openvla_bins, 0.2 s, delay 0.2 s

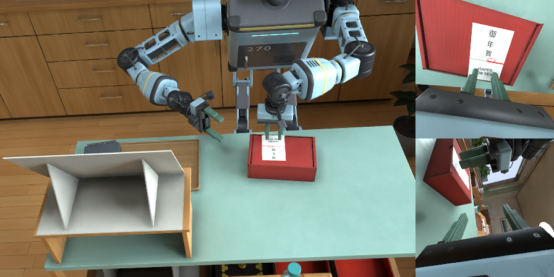R 41 -31 1501, 68 50 -54, -5 -70 -71, 80. L 221 -10 1513, 6 70 72, -99 -5 13, 30. Base. Camera 1184, -6 -69 -72

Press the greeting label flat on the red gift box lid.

128 128 128 128 128 128 186 129 130 130 128 128 128 70 128 128 128
